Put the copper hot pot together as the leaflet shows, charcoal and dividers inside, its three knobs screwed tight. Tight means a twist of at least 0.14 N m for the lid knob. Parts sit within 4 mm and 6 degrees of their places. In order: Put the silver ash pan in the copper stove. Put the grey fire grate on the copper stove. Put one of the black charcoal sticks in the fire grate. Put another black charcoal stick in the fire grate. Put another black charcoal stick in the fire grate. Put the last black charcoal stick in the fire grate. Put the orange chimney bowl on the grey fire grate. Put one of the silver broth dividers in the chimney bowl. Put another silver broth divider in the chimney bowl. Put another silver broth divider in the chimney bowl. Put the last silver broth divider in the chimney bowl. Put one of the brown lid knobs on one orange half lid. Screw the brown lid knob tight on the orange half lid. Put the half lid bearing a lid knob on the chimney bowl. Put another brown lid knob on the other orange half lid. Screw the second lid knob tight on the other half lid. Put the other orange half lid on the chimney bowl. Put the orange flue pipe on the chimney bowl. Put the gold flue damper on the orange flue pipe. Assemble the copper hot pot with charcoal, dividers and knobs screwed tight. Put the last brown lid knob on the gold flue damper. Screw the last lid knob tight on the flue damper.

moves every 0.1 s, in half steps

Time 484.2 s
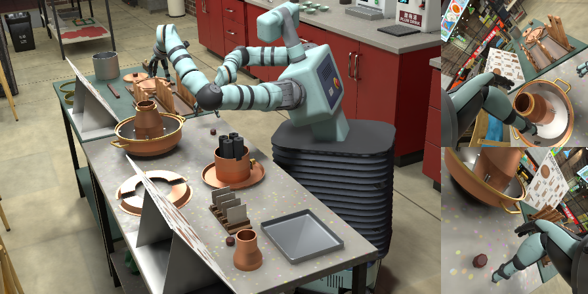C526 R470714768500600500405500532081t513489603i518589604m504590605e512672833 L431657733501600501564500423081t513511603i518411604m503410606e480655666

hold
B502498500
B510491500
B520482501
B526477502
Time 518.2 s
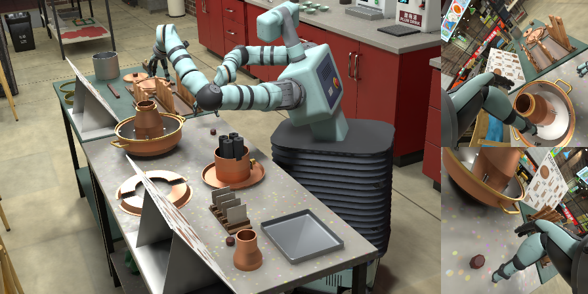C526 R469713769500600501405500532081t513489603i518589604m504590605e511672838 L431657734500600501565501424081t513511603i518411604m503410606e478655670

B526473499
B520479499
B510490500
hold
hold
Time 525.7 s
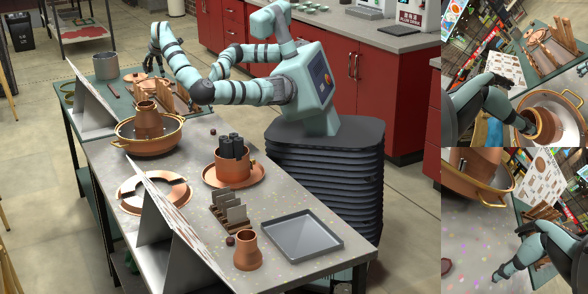C526 R464714782500600500405500532081t513489603i518589604m504590605e506672847 L425658747501600501564500423081t513511603i518411604m503410606e474655679

B484514500
B476521500
B474522501
B480516501
hold
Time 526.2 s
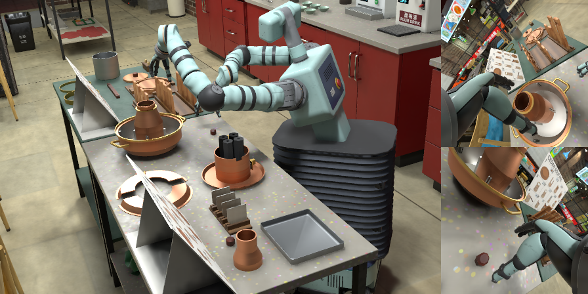C526 R472713767500600501405499532081t513489603i518589604m504590605e513672834 L433657731500600501565501424081t513511603i518411604m503410606e481655666

hold
hold
hold
hold
hold
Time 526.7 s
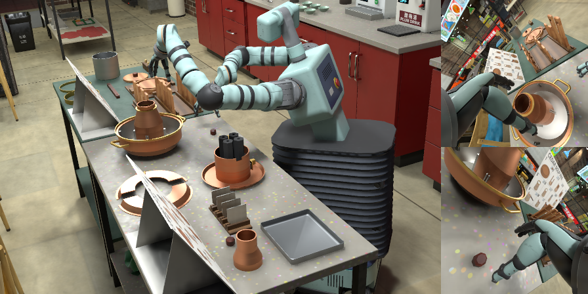C526 R471713769500600500405500532081t513489603i518589604m504590605e513672834 L432657733500600501564500424081t513511603i518411604m503410606e481655666

hold
hold
hold
hold
hold
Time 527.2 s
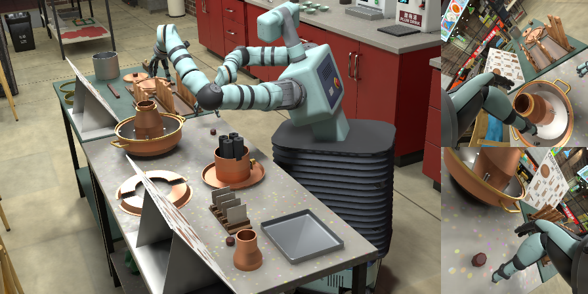C526 R470714769500600500405500532081t513489603i518589604m504590605e513672834 L432658734501600501564500424081t513511603i518411604m503410606e481655666

hold
hold
B505496500
B516488501
B525481501
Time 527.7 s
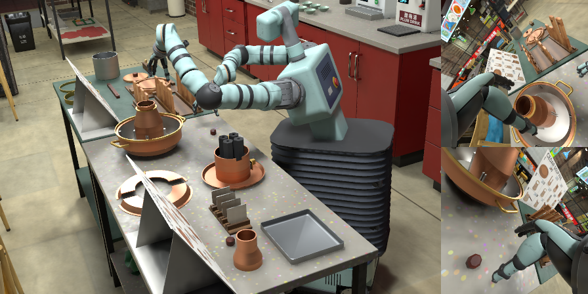C526 R469713771500600501405499532081t513489603i518589604m504590605e511672837 L431657736500600501565501424081t513511603i518411604m503410606e478655670

B528479501
L500498507 B523483501
B511492501
hold
hold
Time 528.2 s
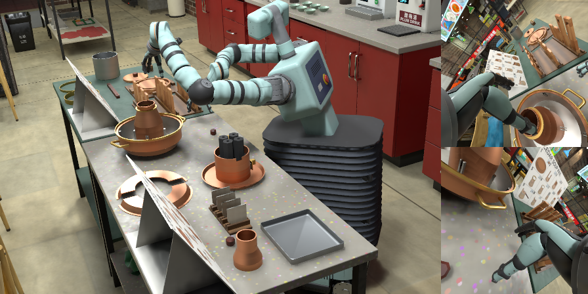C526 R463713781500600500405500532081t513489603i518589604m504590605e505671846 L425657746500600501565500424081t513511603i518411604m503410606e474655678

hold
hold
hold
hold
hold
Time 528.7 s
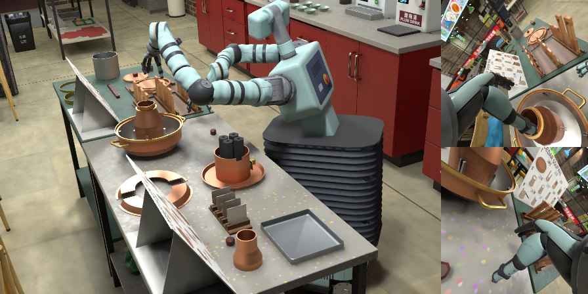C526 R462714782500600500405500532081t513489603i518589604m504590605e505672847 L424658747501600500565500424081t513511603i518411604m503410606e473655679

hold
hold
hold
hold
hold
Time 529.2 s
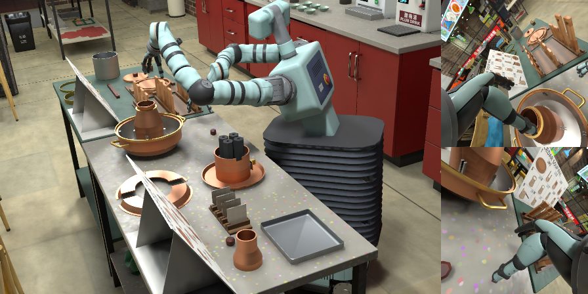C526 R463714782500600500405500532081t513489603i518589604m504590605e505672847 L424658747501600500565500424081t513511603i518411604m503410606e473655679

hold
hold
hold
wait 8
B498502500
B491510500
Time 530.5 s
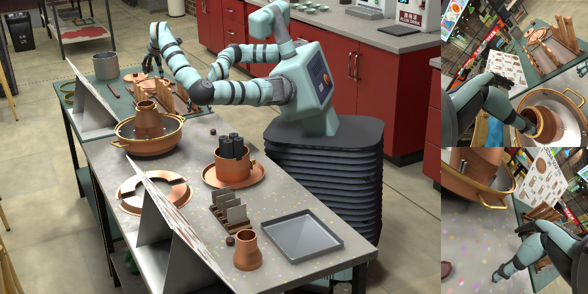C526 R463714781500600500405500532081t513489603i518589604m504590605e505672846 L424658746501600500565500424081t513511603i518411604m503410606e473655678

B481520500
B476525500
B478522500
B487513500
hold
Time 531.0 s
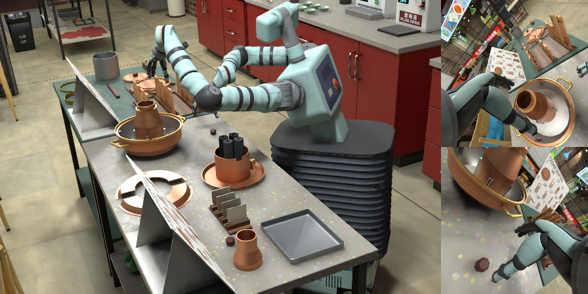C526 R469713766500600501405499532081t513489603i518589604m504590605e510672833 L431657730500600502565501424081t513511603i518411604m503410606e479655665

hold
hold
hold
hold
hold
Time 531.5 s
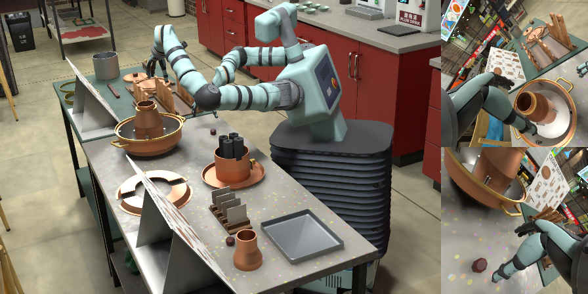C526 R468713767500600500405500532081t513489603i518589604m504590605e510672833 L430657732500600501565500424081t513511603i518411604m503410606e479655665

hold
hold
hold
hold
hold
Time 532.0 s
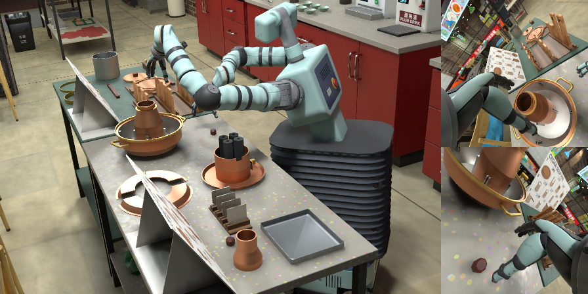C526 R468714768500600500405500532081t513489603i518589604m504590605e510672833 L429658733501600500565500424081t513511603i518411604m503410606e479655665

hold
hold
B505494500
B515483499
B522475498
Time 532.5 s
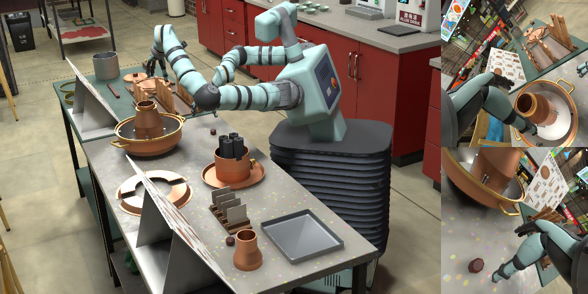C526 R467713771500600501405500532081t513489603i518589604m504590605e509672837 L429657735500600501565501424081t513511603i518411604m503410606e477655670

B522475498
B515482499
hold
hold
hold
